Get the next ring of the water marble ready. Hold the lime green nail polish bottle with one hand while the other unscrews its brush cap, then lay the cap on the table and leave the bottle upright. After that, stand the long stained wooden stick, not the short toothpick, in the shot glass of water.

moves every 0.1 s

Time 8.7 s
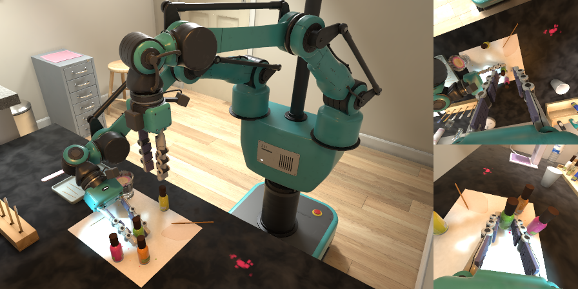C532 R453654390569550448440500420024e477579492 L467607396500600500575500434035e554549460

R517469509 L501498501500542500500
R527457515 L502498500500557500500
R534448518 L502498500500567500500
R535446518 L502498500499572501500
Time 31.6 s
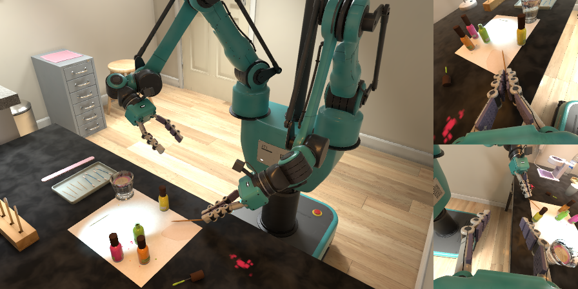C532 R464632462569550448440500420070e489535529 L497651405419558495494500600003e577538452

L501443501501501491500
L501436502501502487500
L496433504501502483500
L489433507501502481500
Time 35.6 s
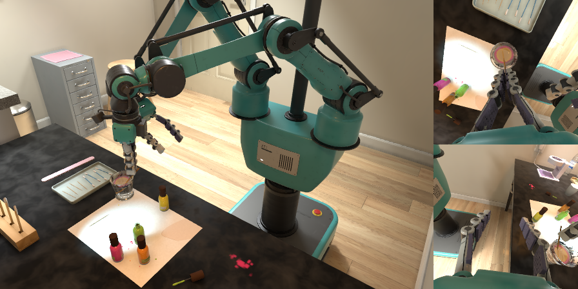C532 R464632462569550448440500420069e489535529 L442633431494600505504495600003e543553471

L502500500500500501510
hold
hold
hold
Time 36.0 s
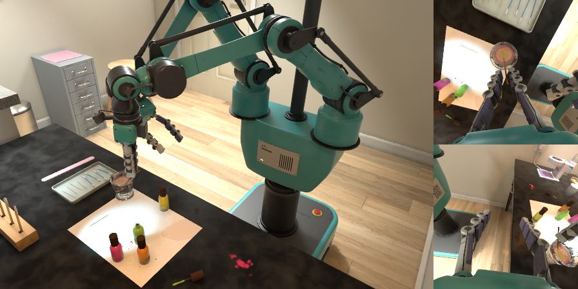C532 R464632462569550448440500420069e489535529 L443634431493600505504495600016e544552471

hold
hold
hold
L501492500
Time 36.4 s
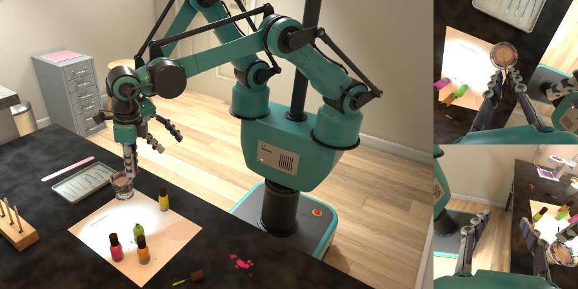C532 R464632462569550448440500420069e489535529 L443634431493600505504495600016e544552471

L502485500500500500503
L503473500
L504464500500500500517
L508460505
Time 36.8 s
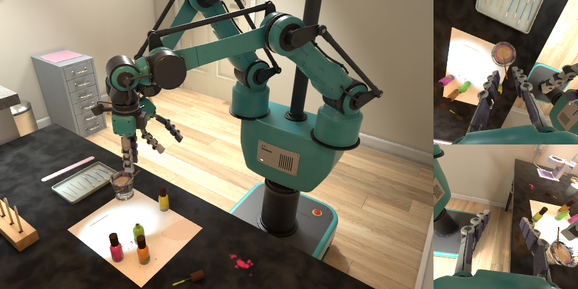C532 R464632462569550448440500420069e489535529 L443626431493600506504495600033e545551471

L512462511500500500517
L518465521
L522469529500500500517
L524472533
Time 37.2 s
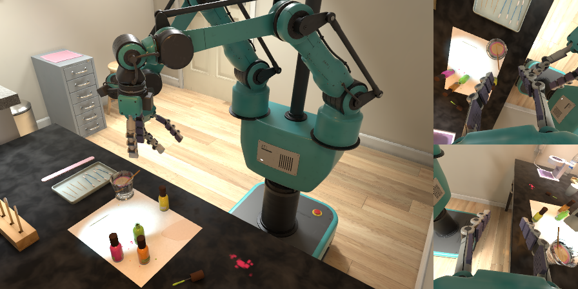C532 R464632462569550448440500420069e489535529 L448616437493600505504495600062e550544474

L524476532500500500511
L519482524
L513487516
hold
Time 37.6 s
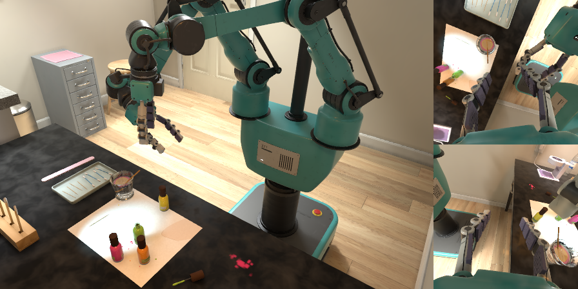C532 R464632462569550448440500420069e489535529 L453611444493600505504495600070e557536480

hold
hold
hold
hold
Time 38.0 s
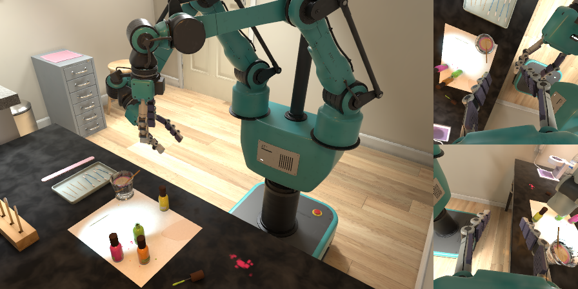C532 R464632462569550448440500420069e489535529 L454610444493600505504495600070e558536480

hold
hold
hold
hold
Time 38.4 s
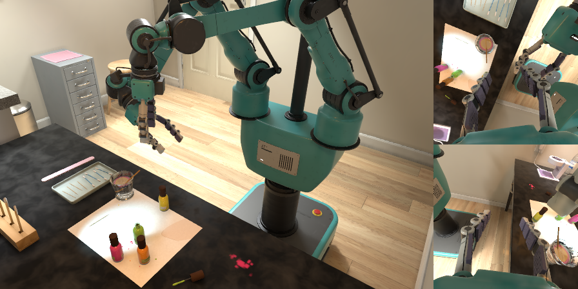C532 R464632462569550448440500420069e489535529 L454610444493600505504495600070e558536480

hold
hold
hold
hold
